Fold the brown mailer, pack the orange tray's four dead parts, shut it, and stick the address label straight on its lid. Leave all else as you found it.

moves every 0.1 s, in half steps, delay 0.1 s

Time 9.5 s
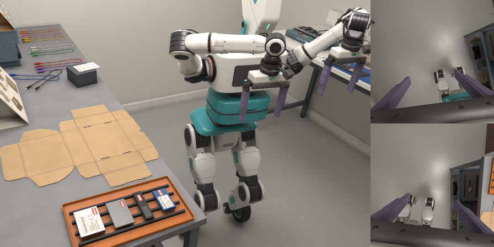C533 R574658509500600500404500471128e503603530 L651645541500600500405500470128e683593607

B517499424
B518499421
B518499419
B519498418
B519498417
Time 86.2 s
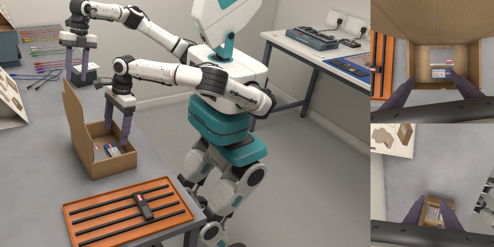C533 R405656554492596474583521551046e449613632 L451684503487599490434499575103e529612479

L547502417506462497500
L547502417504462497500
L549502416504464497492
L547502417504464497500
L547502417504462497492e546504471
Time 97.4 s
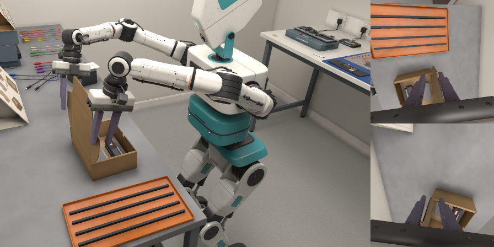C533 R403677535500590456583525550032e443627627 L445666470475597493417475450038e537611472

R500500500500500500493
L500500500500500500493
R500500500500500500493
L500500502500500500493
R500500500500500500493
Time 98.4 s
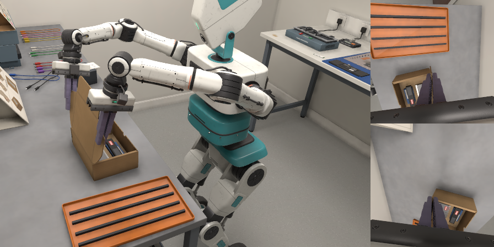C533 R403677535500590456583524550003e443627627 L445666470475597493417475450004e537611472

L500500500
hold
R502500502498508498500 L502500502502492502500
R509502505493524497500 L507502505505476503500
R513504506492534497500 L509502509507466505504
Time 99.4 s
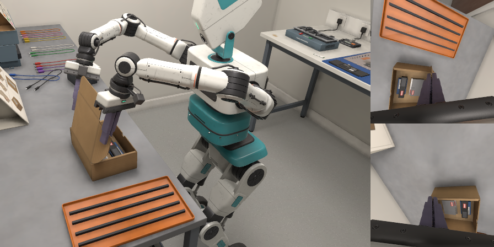C533 R407679536485586451597523511003e445624639 L448667472472596491445477420002e541609470

R516502500491538495500 L506504513509462505500
R516502498493538495500 L504502514509462505500
R516502496493538493500 L504502514509462505500
R518504495491538495500 L504504514509462505500
R518502495491538495500 L502504516509462505500
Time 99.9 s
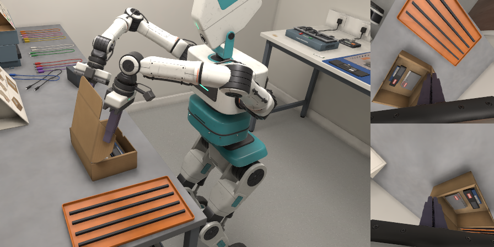C533 R412680536472583452595517474003e448619641 L450667476472595488479482404002e543605472

R515502494493538495500 L502502516509462505500
R515502490493538493500 L500502514511462505500
R515502490493538493500e510472470 L498504514509462505500
R515502490493538495500e511470466 L498502516509462505500
R515500490491538495500e511474464 L498502516509464505500
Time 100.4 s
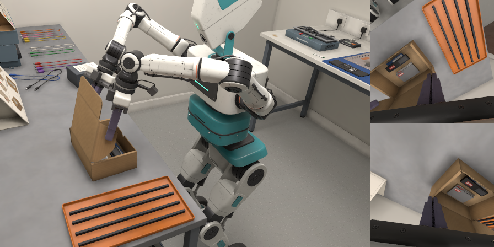C533 R416680534460581458580509441003e450613637 L450668479472595486516490402002e543603475

R512500488491538495500 L496502515509464505500
R510500486493538495500 L496502515509462505500
R510500486493538495500 L494502513509462505500
R510500486491538495500 L494500513509462507500e493488521
R508504489488530504500 L500506512502470512500e509486509
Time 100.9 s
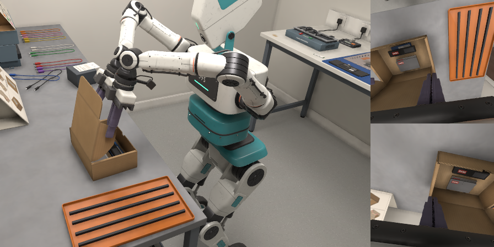C533 R419681531450581468554501416003e453607626 L449668483473595484549499413002e541600479

R510512497484516518500 L510516513491484523500e535484489
R511518505484506527500 L518522512486496530500e548482481
R509520507486500528500 L522524511484500529500e542488484
R505520507490494526500 L520524509483506523500e532498483
R501518508494490525500e479530507 L517522506482512517500e523506480
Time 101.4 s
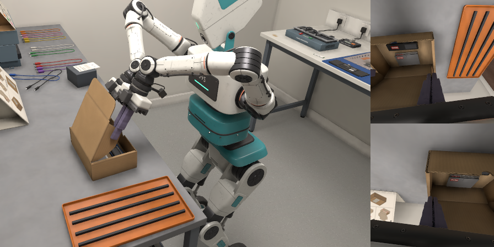C533 R422684530433564462547497412003e454605621 L452672486454584471557503418002e549596478

R499512506499490518500e477532509 L512516502487510510500e513510480
L506508501495504505500
L502504500500502500500
hold
R500500500
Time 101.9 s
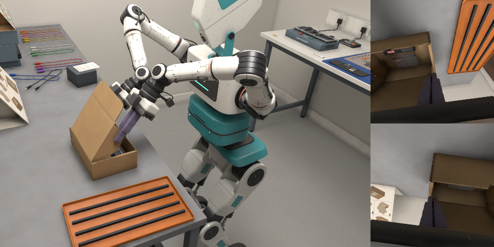C533 R422686531429555456552500415003e451610622 L454675487446578467552500414002e552597475

L500502502502500500518
hold
hold
R500500500500500500500
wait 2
L513480504
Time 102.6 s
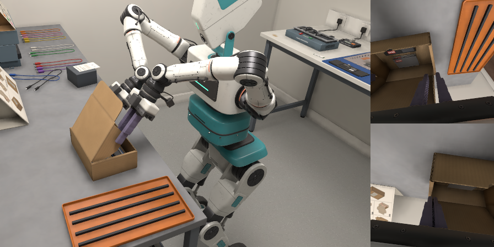C533 R422686532429556457552500415003e451610623 L454675487447578468552500414020e552597475

L537446517500502498500
L552432509497510494500
L550446483494522487500
L533462465493530481500
L515466462493532481500
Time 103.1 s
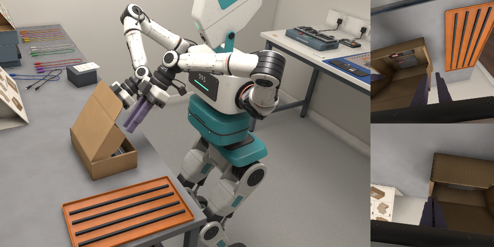C533 R422686532429556457552500415003e451610623 L465662486448581471542494409020e563595472

L495464468491532481500
L478458477491532481500
L467456484491532481500
L465458493491532481500
L463466507491532481532
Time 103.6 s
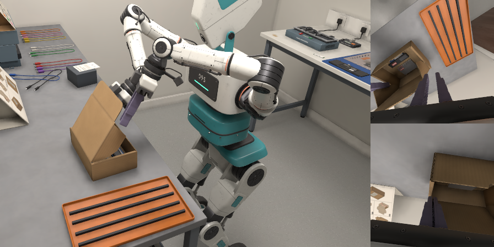C533 R422686531429556457552500415003e451610623 L461651480456588480511483402020e562599469

L462474528491532483500
L460482542491532483500
L461484550491530483500
L461488554491530481500e432498558
L463492554491532481500e432502562
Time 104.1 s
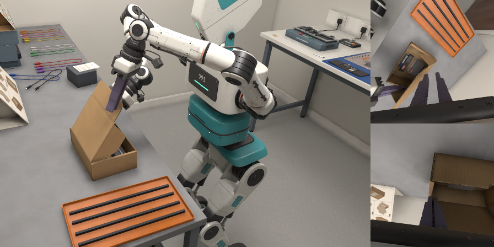C533 R422686532429556457552500415003e451610623 L450645489467593485478477405020e545598478

L470498555493532483500e438508557
L478506556494530485500
L490514546492530487500
L504518530493530491500
L514524516493532495500
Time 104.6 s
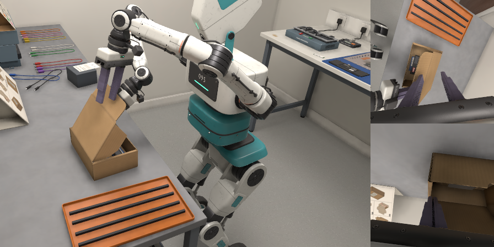C533 R422687532429555456552499415003e451611623 L444646502478597486448476418051e530600492

L518528512493534497500
R500498500502502500504 L517532508493532497500
R498500500502502498500 L513536504493532495500
L508540501493530495500
L505544495493528495500
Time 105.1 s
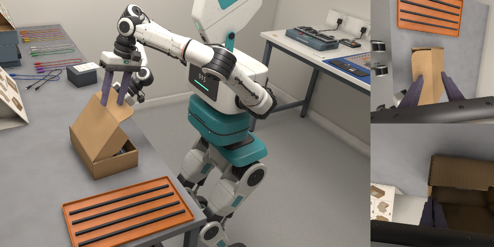C533 R422686531428554456552500415003e451611622 L448652506478597487425474440052e532601488

L501546490493520497500
L496548486496510499500
L485546482
L474538473
L476528477498498500477
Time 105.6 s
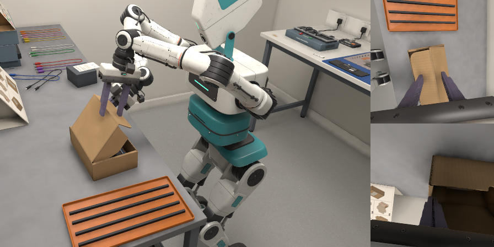C533 R422687531429555457552500415003e451611622 L446663505478597488417475450052e530605484

L494518489
L506510497
hold
hold
L504506499
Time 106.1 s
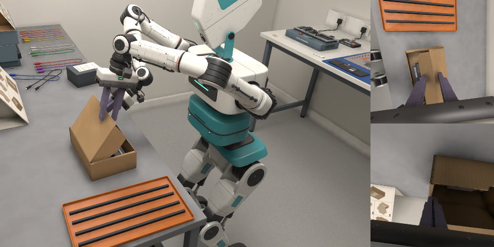C533 R422687531429555457552500414003e451610622 L444665503477596487418474450033e529607484

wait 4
R498498500500500500515
hold
hold
hold
R502502500
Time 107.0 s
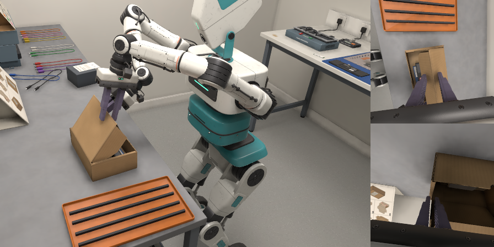C533 R421686531428555457552500415018e451610622 L445665503477596487418474450032e529607484

hold
R513500506
R533498519
R545498530
R547498530e507488507
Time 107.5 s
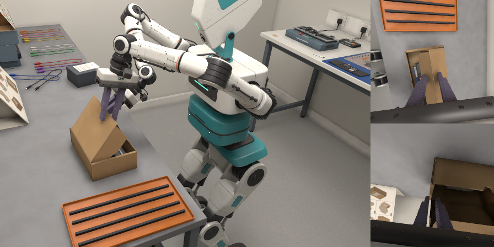C533 R426686534429555457552500415018e451610623 L445665503478597487418474450032e529607484

R537498529e507486509
R514498528e505492520
R486496542e500506555
R463488566e489536609
R440486571503496504512e485568634 L504510501495500507500e514488496
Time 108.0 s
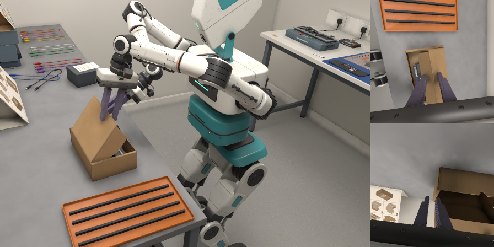C533 R430685544429555457552500415018e452608630 L445665503477597487418474450032e529607484

R419490556510488513500e489582623 L513522506486500518500
R416490548517482520500e502588609 L522532509483500525500
R427492557519480521500e520584608 L522536511484500527500
R440492571520478523500e540580611 L520538509482500529500
R451490580520478523500e556580609 L518540510482500529500
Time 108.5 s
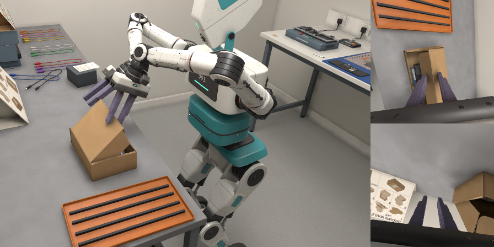C533 R410682561428551453562518424030e452629663 L449672506459587474425451455032e537601481

R460490585520478523500 L517540508484500527500
R468492589522478525500 L515540508484500527500
R479494594522478525500 L513540506482500527500
R492498598520478523500 L511540505482500527500
R503498603519480521500 L502530502492498513500
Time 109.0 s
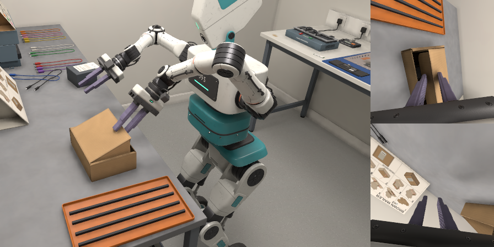C533 R402679585428544446569545444030e472651690 L453682508437567461442426466032e538597486

R515502603519482519500e625576543 L493508493509498491500e505502493
R526504599517482518500e628560530 L488492490518498473500
R536504598515484518500e630540520 L493490495522498469500
R540506597514486516500e627526510 L498496500522500469500
R540508597516484516500e615524498 L500498502520500469500
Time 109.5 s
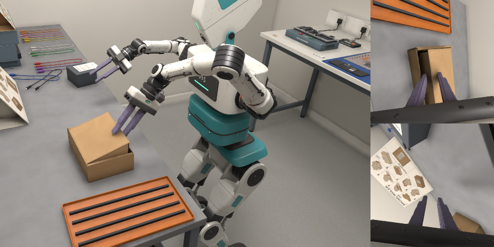C533 R408680613430539441567564463030e507669701 L452684507448579467433439458032e538598485

R526508597517482518500e587532487 L507502505520500469525
R506510596519480519500e550544483 L516508512520500469500
R491510594519478521500e516546482 L520514513520500469500
R487512595519476521500e496542484 L514516510518500471500
R487514595522476523500e482532488 L507520505517500475500
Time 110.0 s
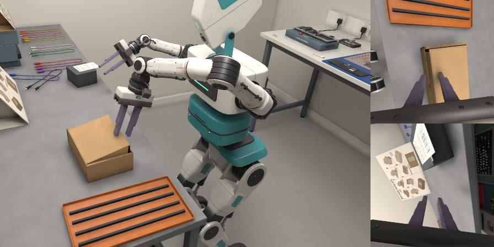C533 R411682640434537435559580485030e526679698 L456685510474595484419470450048e535604480

R487512595522478523500e473522494 L505522503513500478500
R485512593522478523500e465512499 L502526502512500482500
R485512595522478523500e456502502 L502530502508500489500
R486512597522478523500e452490505 L500526500503500493500
R486514597521480521500e444482506 L500514500
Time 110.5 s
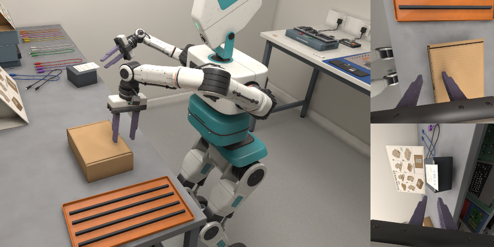C533 R408685666441536427540591512030e518684697 L457691510490599494416489447056e529612479

R488512574516484516500
R493506533509494509500
R497502507
hold
hold
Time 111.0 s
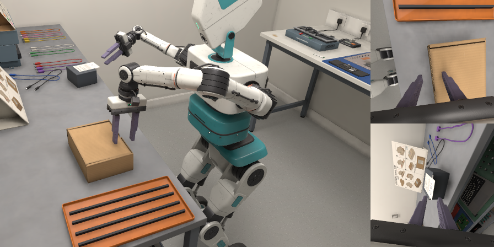C533 R406686678444536425528593524030e510681698 L457692510491599494416489447056e528612479

hold
hold
R498502500
hold
R498502500
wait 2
R485504494500498500500 L488462500506500501500
R470506486 L471424496513500504472
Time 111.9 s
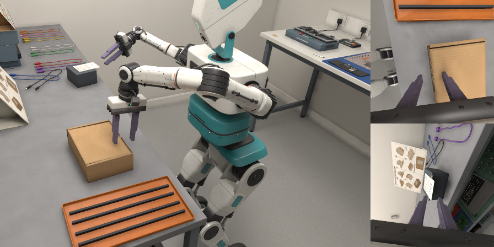C533 R406687678444537426529593524030e510681698 L457692510491599494416489447056e528612479

R465504483 L444422492523502507500
R467504481 L424446491532504510500
R469504478 L411460489534504513500
R471502478500500500470 L413462488534502513500
R482502488 L428468490528502512500
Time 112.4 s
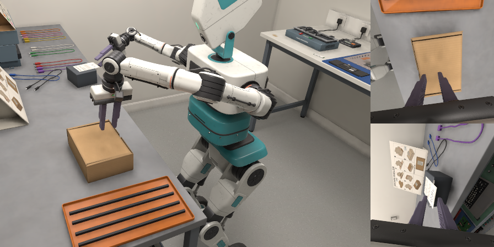C533 R397688673445537425528593524030e503679698 L441675508484597517415495448028e525617480

L442476492522502509500
R500500500 L450478493519500507500
L459482494515500508500
L477490495509500505500
hold
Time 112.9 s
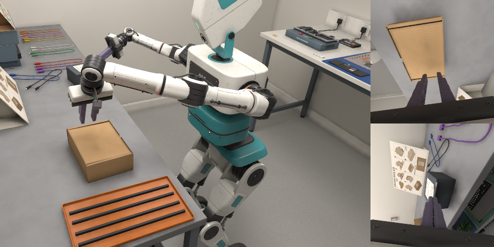C533 R395688672444536425528593524000e502679697 L426669506477590538414500449028e513626490

hold
hold
hold
hold
R520464513e505496503
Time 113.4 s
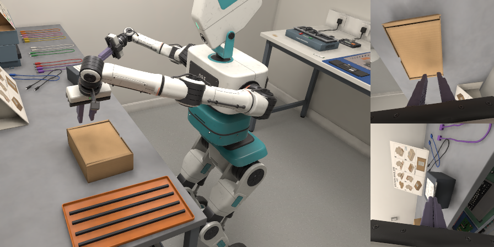C533 R395688672444536425528593524000e502679697 L425668506477589539414500449028e512627492

R540428525e511488508
R558414526e522488509
R559424506
R547448463
R531472421500502500500
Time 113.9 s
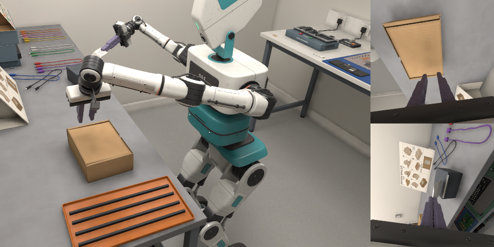C533 R406671675444537426529593524000e506677699 L425668506477589539414500449028e512627492

R518488400500504500500
R513496395e525520494
R511498395498502500500e515516494
R509498396498502500500e512508496
R509500396498502500500e508498501
